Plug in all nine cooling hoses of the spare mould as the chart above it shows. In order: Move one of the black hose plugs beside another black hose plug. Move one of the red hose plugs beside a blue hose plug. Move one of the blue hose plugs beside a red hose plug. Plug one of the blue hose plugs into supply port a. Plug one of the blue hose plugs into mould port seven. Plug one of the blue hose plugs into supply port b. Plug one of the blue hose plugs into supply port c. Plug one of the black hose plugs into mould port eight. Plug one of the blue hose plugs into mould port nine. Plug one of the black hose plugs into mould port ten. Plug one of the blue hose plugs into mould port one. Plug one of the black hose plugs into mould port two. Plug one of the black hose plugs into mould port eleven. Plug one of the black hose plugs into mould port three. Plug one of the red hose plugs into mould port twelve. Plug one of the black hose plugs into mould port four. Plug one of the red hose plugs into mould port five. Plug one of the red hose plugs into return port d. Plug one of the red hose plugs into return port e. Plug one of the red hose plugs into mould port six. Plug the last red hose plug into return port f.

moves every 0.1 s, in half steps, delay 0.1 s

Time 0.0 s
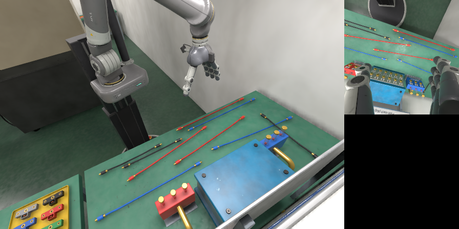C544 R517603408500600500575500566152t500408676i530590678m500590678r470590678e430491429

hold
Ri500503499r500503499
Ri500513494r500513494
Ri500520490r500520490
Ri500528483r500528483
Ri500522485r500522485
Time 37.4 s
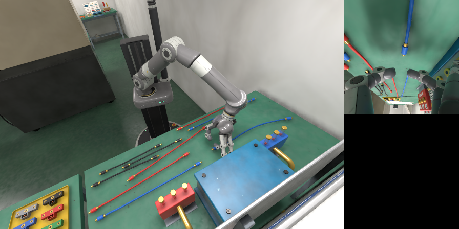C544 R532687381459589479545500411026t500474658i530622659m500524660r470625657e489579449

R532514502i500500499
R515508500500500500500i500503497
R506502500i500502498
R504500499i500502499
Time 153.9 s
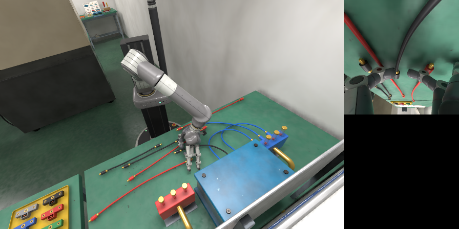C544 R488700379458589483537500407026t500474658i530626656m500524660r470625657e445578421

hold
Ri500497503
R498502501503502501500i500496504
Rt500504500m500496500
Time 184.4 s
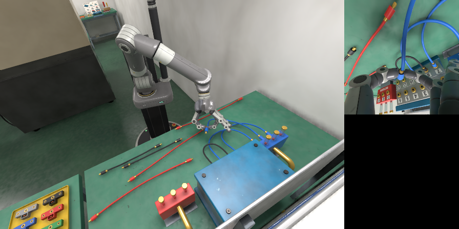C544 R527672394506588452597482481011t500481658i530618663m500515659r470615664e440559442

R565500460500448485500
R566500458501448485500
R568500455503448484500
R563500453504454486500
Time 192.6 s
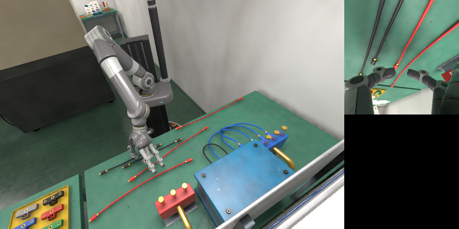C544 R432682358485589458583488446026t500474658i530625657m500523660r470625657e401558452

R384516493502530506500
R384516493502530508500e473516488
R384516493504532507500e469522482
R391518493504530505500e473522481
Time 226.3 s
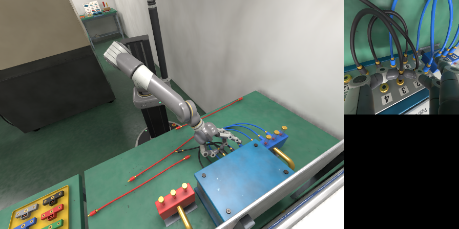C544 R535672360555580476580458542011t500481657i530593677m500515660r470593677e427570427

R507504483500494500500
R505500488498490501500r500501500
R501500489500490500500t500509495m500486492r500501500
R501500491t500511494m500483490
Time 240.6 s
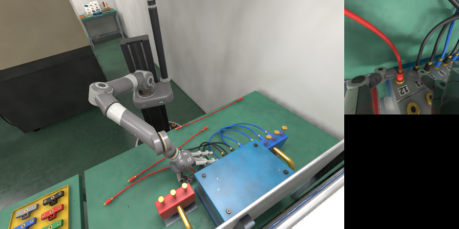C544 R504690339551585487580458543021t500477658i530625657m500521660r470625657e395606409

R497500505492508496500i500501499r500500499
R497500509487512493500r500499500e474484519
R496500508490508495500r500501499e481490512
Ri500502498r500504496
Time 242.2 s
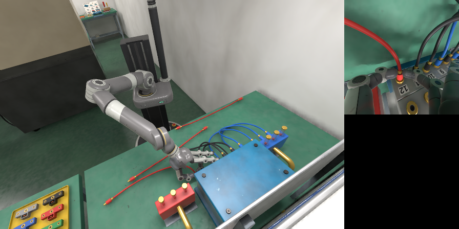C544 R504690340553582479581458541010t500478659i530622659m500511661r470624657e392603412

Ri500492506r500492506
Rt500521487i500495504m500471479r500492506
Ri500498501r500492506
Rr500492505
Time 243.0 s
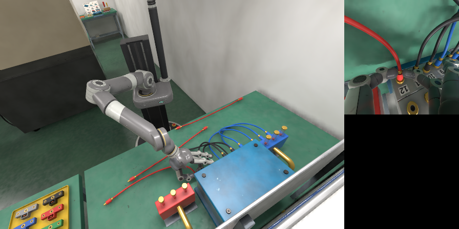C544 R504690340552583482581458542009t500479660i530607670m500511661r470606671e393605410

R511498482502488499500
R512498479i500496502
R514498477498498501500r500496501
R513498481
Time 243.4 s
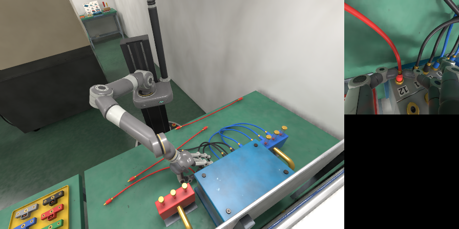C544 R504690338552585491577457547009t500479659i530601674m500511660r470598675e395609407

Ri500497501r500498501
hold
hold
R506498492i500498501
R500500500t500516491m500477485
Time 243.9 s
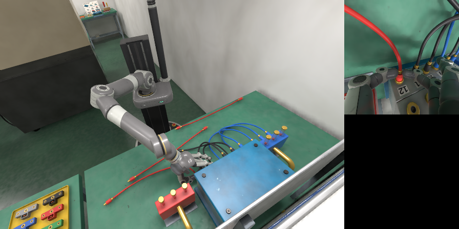C544 R505690338552585491578458546009t500480659i530597676m500511661r470595676e397609407

Rt500506497i500499500m500491496
Rt500499500i500501499m500501500
R502500499t500497500m500502500
Rt500496500m500504500
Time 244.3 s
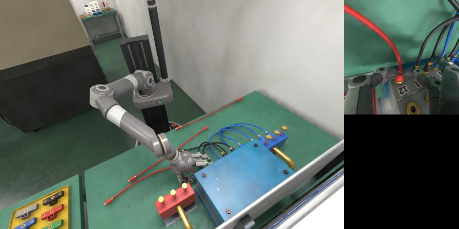C544 R505690338552585490577458547009t500480659i530595676m500511661r470595676e396609407

Rt500495500m500505500
Rt500495500i500512494m500508500r500515492
Rt500497499i500517491m500506499r500520489
Rt500502499i500516490r500520488
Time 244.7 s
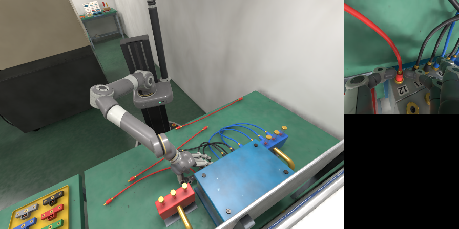C544 R505690338552585491577458548019t500475659i530599674m500517661r470598675e396609407

Rt500504499i500516489r500514490
R498496501t500500499i500513490m500504500r500512491
R486478502t500499500m500503500r500510491
R473458508500502500500r500506495
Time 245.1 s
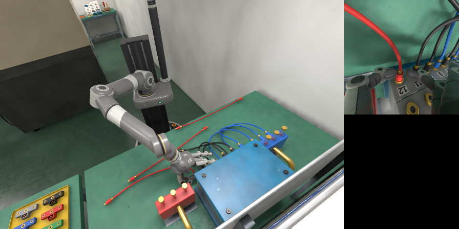C544 R505690338552585491577458548022t500476657i530621660m500521660r470619661e396609408

R466450525498512501500i500503497r500502498
R465454541497524505500i500503497
R471462553496534508500e484406564
R475474560494540508500i500504497e506394572
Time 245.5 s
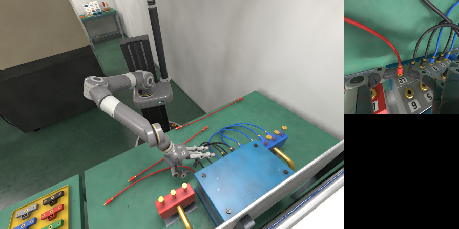C544 R498680343550585484582460540025t500475658i530622659m500523660r470624657e390597416

R479482559496542508500e528392575
R482482556497542509500i500502498e543402570
R485486551497544511500e562408569
R487488546499548511500
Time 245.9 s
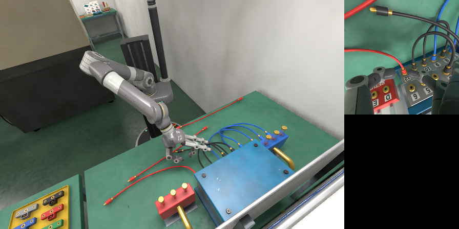C544 R492675355536587467593466514026t500475658i530625657m500523660r470624657e395574432

R492490540499550511500
R497492530500550513500
R498494521502552512500
R502496514502552512500
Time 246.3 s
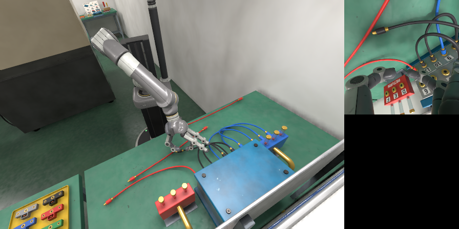C544 R490673364514589456594474478026t500475658i530625657m500523660r470624657e414558445

R504500513502550514500e559506481
R504502513504550513500
R502506514506552513500
R502508518506552513500
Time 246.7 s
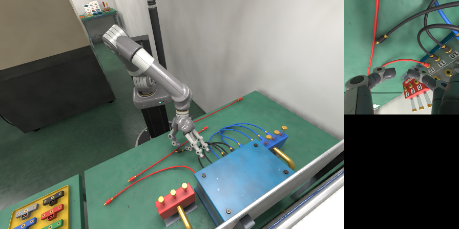C544 R489672367489590457580482443026t500475658i530625657m500523660r470624657e427558443

R499512523507550510500
R496516527507550510500
R495518529509550510500
R493520532511550507500e530532463
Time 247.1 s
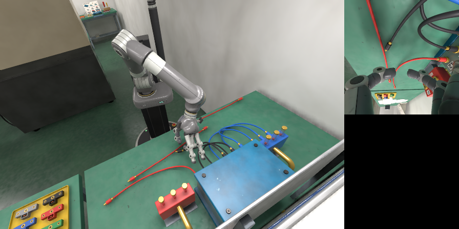C544 R488674372467590470552491415026t500475658i530625657m500523660r470624657e438563437

R491530530509546508500e522532464
R491546524508536506500e520536462
R497554518508524504500
R497550509503512501500
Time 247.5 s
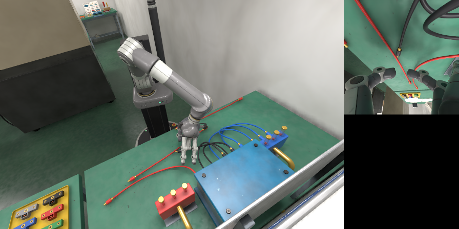C544 R487681379456589489521498402026t500475658i530625657m500523660r470624657e443570429

R499536504
R499520503
R499508498
R499502498
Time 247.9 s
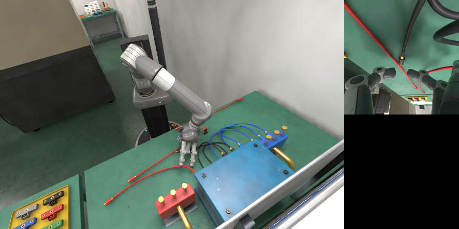C544 R486690381455589493515500401026t500475658i530625657m500523660r470624657e445574425

R500500500
hold
hold
R499520496
R498538492
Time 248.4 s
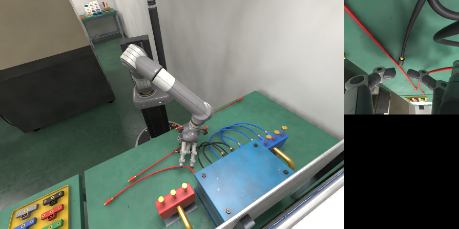C544 R486690380455589493515499401026t500475658i530625657m500523660r470624657e445574425

R499542492
R501534496500500500500
R496526495
R495518491
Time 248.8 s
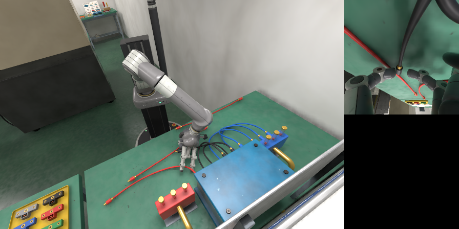C544 R486698379455589493515500401026t500475658i530625657m500523660r470624657e447579421

R496510493
hold
hold
Rt500504500m500496500
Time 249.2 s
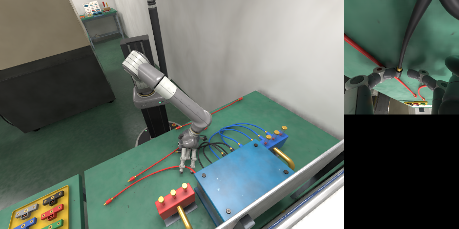C544 R485701378455589492515499401026t500475658i530626656m500523660r470624657e447579420

Rt500504498i500496503m500493497r500498502
Rt500510495i500493506m500484492r500494505
Rt500516492i500493506m500476486r500493506
Rt500513494i500493506m500482490r500492506e497510490
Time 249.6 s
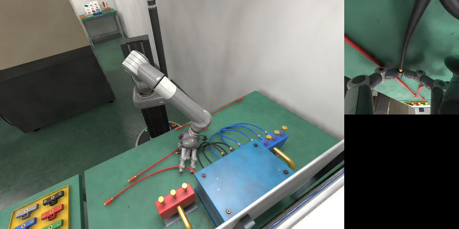C544 R485700377455589491516498401012t500479656i530625656m500515656r470621660e447579420

R498510501t500515492i500493506m500480488r500492506
R498518501t500514492i500493506m500483491r500492506
Rt500517491m500480490r500492505
Rt500518490m500478489r500492505
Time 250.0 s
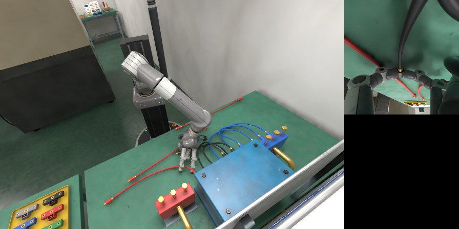C544 R486701377456589491515497401011t500480657i530624657m500514656r470612667e446580419

R496516501i500493506m500477488r500492505
Rt500519489r500492505
Rm500476487r500492505
Rr500493504
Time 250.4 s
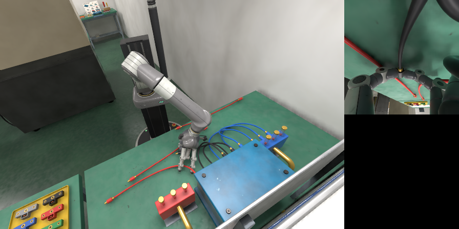C544 R486701377456589491515497401011t500480658i530624657m500514656r470603672e446580420

hold
hold
R496490499
R494458495
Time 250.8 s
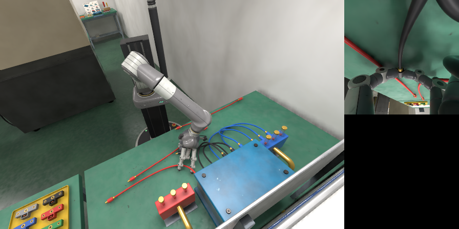C544 R486701377456589491515497401011t500480658i530624657m500514656r470599675e446580420

R494422495t500520488i500492506m500475485
R499398496503498501500t500517490i500492506m500478488r500498501
R509398495500486500500t500515492i500492506m500482491r500497501e489454543
R518406492496472499500t500516491i500492505m500480489r500498501e487456546
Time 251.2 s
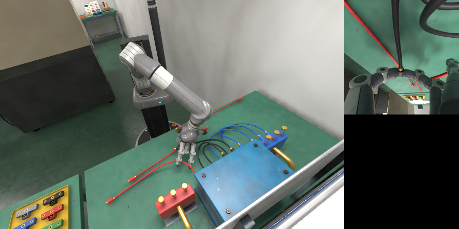C544 R485683376456589491518499402010t500481659i530612667m500514659r470597676e444572426

R526424490491460499500t500518489i500492505m500477486e489460545
R534444489491452497500t500519487i500492505m500474483r500499500
R536460487491450497500t500521486i500492505m500472481
R535468485492448494500i500495503
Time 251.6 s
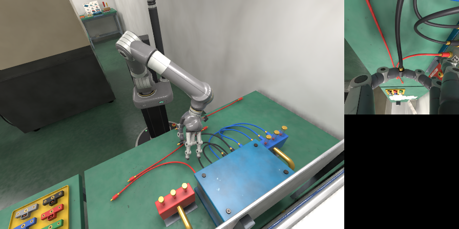C544 R492667373463589473548494413010t500482660i530602673m500514660r470595677e441563436

R534476487493448492500i500498501
R534482487493448492500
R533490485493448492500
R533494485494448489500e462490512
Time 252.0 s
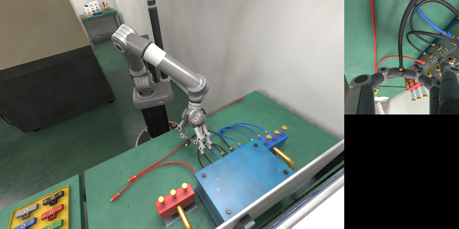C544 R499663370480589458575487436009t500482660i530599675m500514660r470594676e436558443

R533496483496448489500e455496504
R531500484496448489500
R533502483498448488500
R533500483500448487500
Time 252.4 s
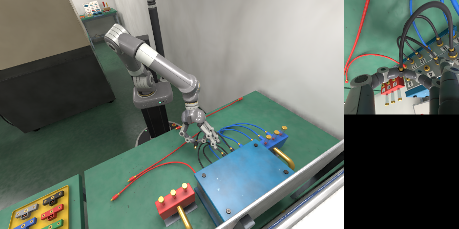C544 R507662367504588452594480471009t500482660i530599675m500514660r470595676e428557445

R532500482501448489500
R532500482501448489500
R532500482503450489500e431560434
R529504478503454489500e435572428
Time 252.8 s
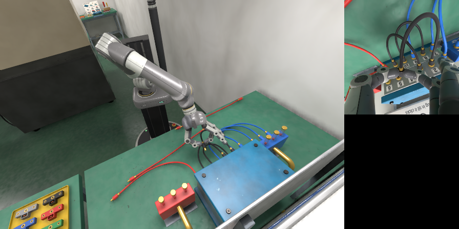C544 R516662363532586461595472515009t500482660i530599675m500514660r470595676e417563437

R526524471503464491500e461572430
R528540468502476493500
R524542471501488496500
R514534479
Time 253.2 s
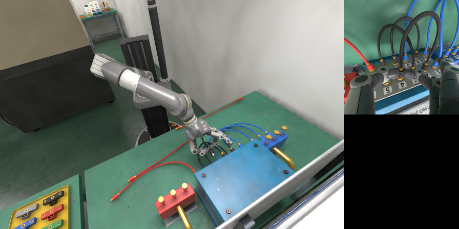C544 R523668357545585472587466537009t500482660i530599675m500514660r470595676e409578422

R505518488500500500500
R501508496
R499502498t500518488i500498501m500476485r500498501
Rt500514491i500496502m500480489r500495502
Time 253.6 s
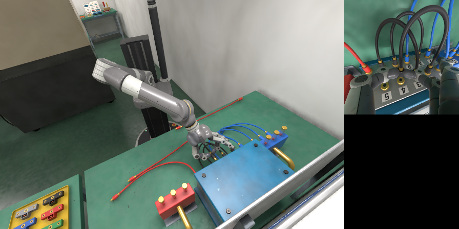C544 R524671355545585473586466537009t500482660i530599675m500514660r470595676e410582418

Rt500511493m500486493
Ri500498500r500498500
R499498498i500500499r500502499
R502494487499498498500
